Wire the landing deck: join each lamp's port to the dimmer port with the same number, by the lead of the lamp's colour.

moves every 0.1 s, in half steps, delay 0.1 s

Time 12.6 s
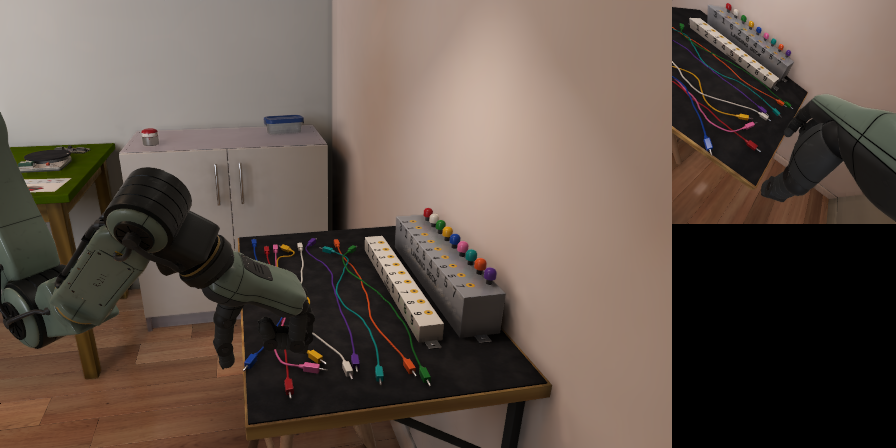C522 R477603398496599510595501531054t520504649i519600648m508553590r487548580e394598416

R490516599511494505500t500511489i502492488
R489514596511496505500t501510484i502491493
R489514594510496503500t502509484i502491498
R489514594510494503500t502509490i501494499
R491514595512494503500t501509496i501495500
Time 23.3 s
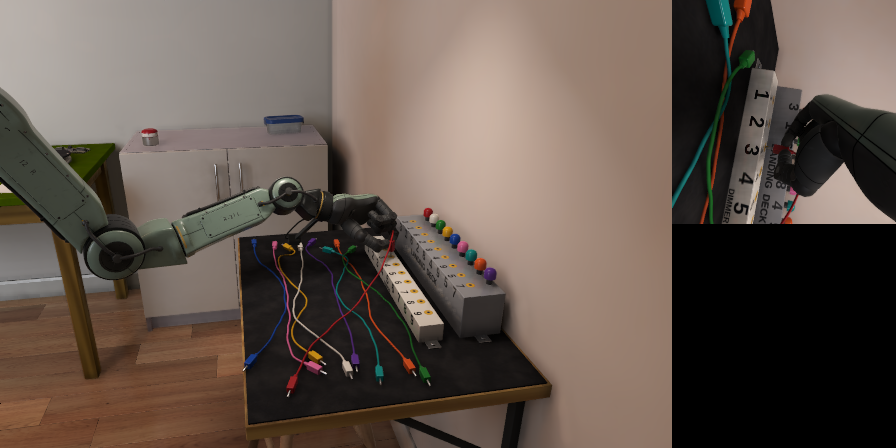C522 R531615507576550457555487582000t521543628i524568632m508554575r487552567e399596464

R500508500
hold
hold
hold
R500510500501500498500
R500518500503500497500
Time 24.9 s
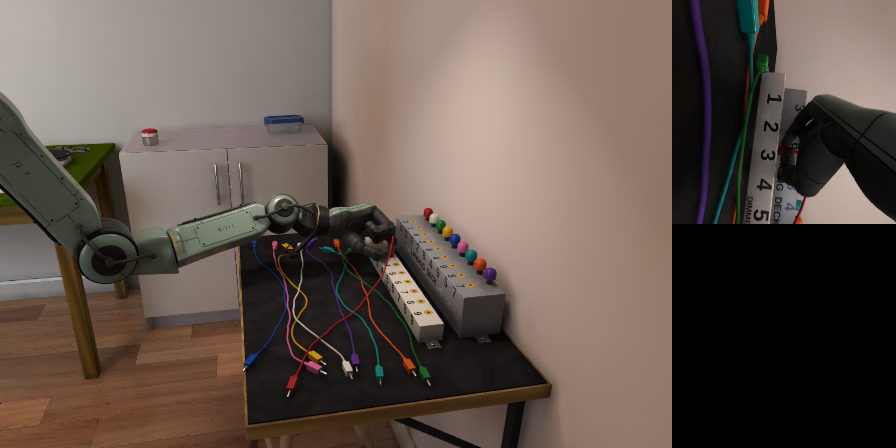C522 R531620508579548461554478581000t516544627i524568632m508554575r487552567e396597462

hold
R500512500t507516492i504483489
R500502500t502505498i501494497
R500500500t500499500i500501500
hold
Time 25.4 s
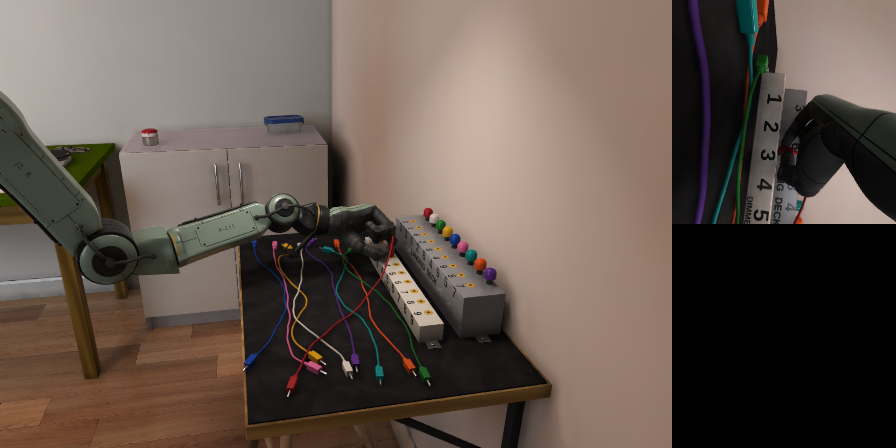C522 R531620508578548461554478581000t516544628i524568632m508554575r487552567e396598462

Rt500499500
R500498500t500499500i500501500
R490494506t500496500i499503500
R478488513t502492501i499509499m500499504r500499503
R467480516t504494501i499507499m500498508r500499506
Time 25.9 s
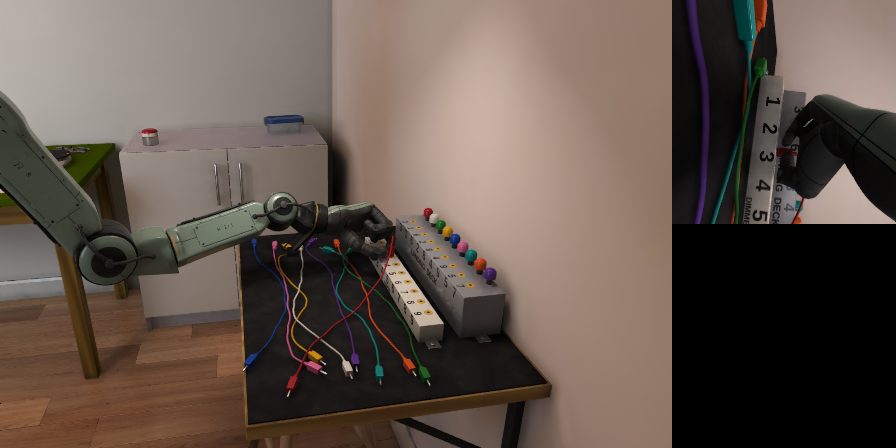C522 R529619509578548461554478581004t516540628i524572632m508554576r487552567e395598462

R459474514500502500500t505497501i500504499m500498509r500499506
R457478491501510502500m500500508r500499507
R461486461503520505500i500499500m500500506r500499506
R464496434502526507500t501500500r500498505
R466502418502532507500m500500502
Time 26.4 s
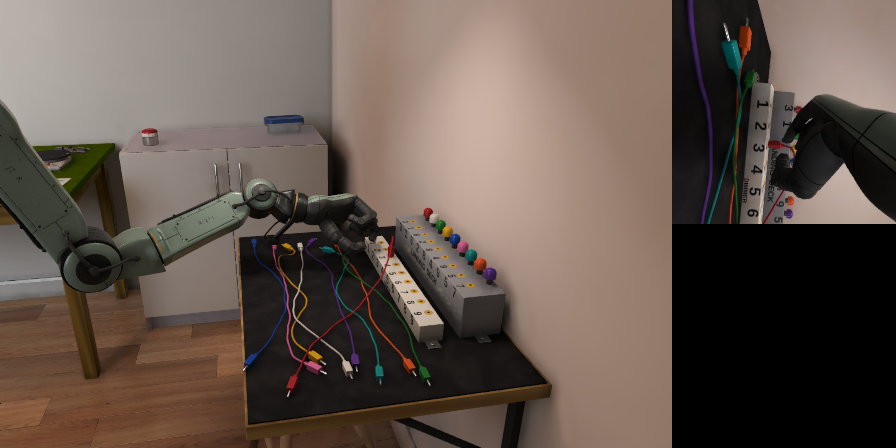C522 R518614505573551454563479575010t521536629i523577631m508552588r487550578e388601461

R468504411502536507500
R469504409504536507500
R471504409504534507500
R471506407502534509500
R471504409502534509500
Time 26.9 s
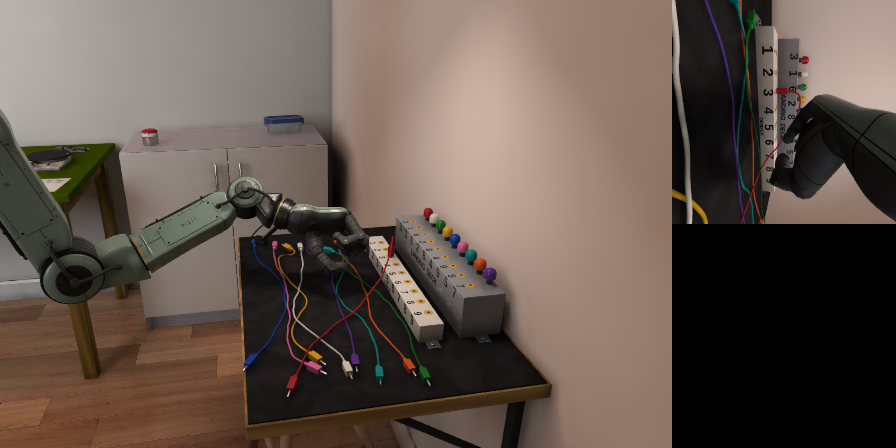C522 R507615477549558435586482548010t522536629i523577631m508552589r487548579e382604455

R472504412502534507500
R472504412502534507500
R472506412502534507500
R474504412502534507500
R473504414502532509500
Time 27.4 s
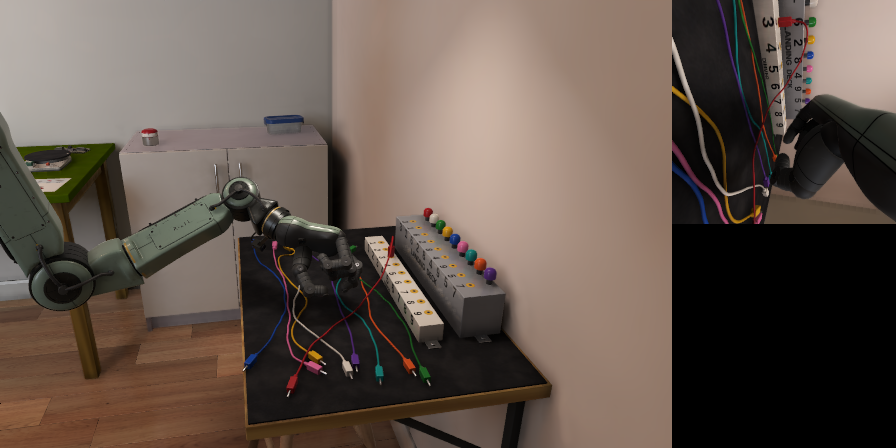C522 R499617454526562426596486522010t522536629i523577631m508552589r487548579e380605452

R473504414504532509500
R473504414502532507500
R473504414502532507500
R473504414502530507500
R475504417502530507500
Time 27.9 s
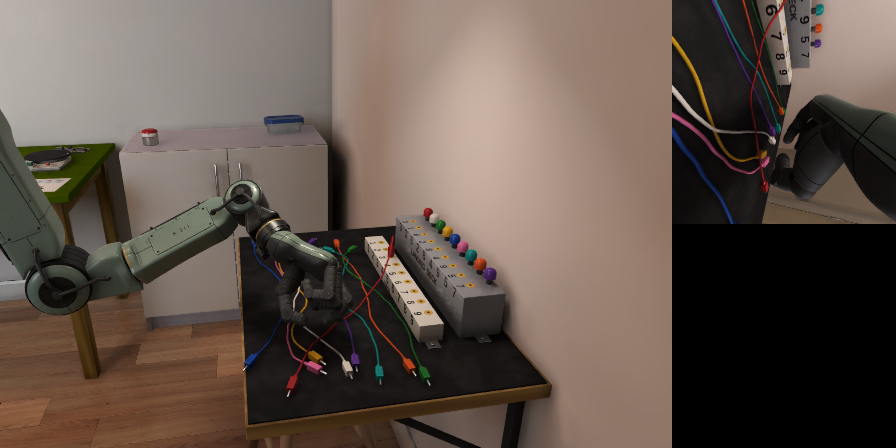C522 R490618431499566425599493493010t522536629i523577631m508552589r487548579e381605449

R476504421502530507500
R486502451501518504500
R496500484
hold
hold
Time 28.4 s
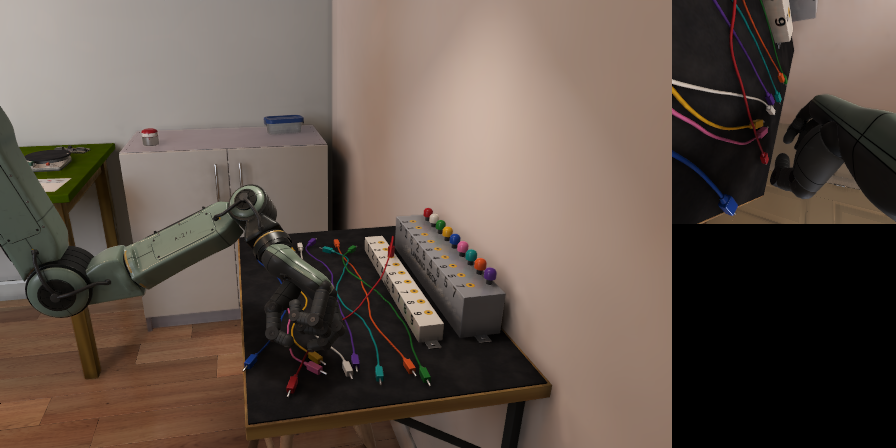C522 R485619418485567427597496476010t522536629i523577631m508552589r487548579e384604446

R496516482
R491530464500498500500
R490532462500496500500
R491528471500496500500
R494524484
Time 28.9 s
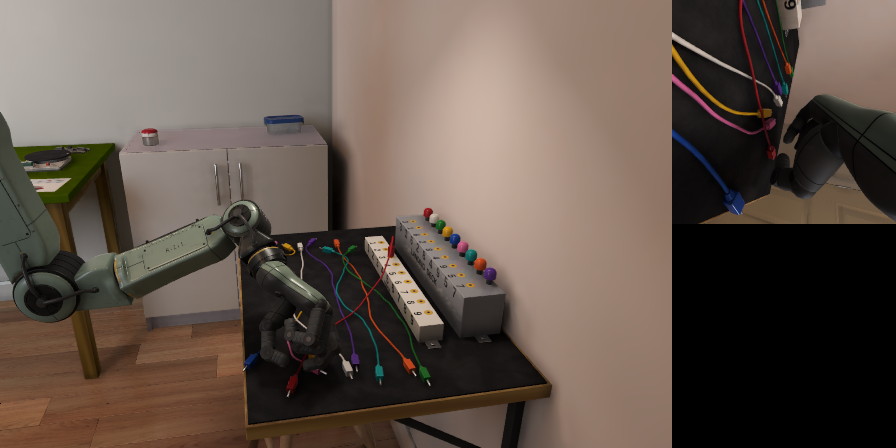C522 R484624411486567427597497478010t522536629i523577631m508552589r487548579e380605444

R498522493
R499520496
R501516498
R500510500
hold
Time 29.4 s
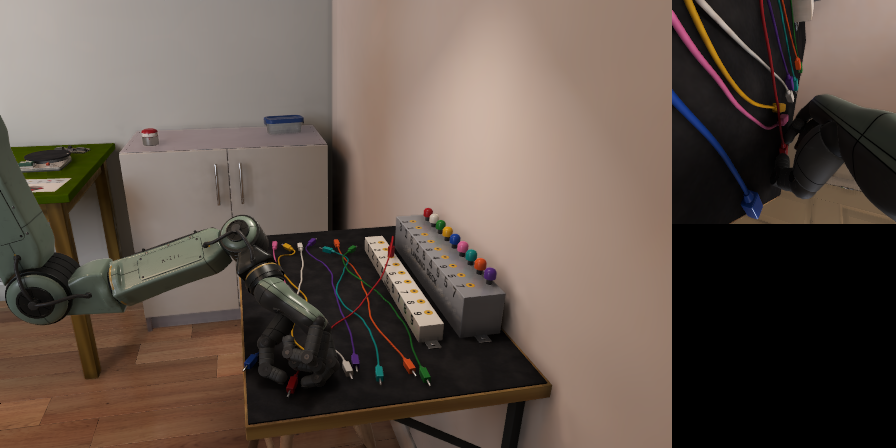C522 R483630409486567427598497478010t521536629i523577631m508552589r487548579e377606443

Ri500500499
hold
Rt501501500i500498500
Rt501504500i500495500
hold
Ri501495500
Rt501502500i501495500
Ri500495500
